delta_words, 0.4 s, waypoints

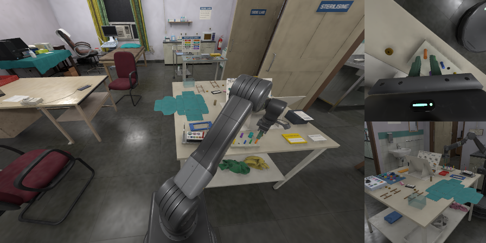R 500 581 541, 0 100 0, -70 0 -72, 22. Base. Head -4 40. Camera 674, 0 64 76, 100 0 0

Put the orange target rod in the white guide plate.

R down 24 B500500500 E501500
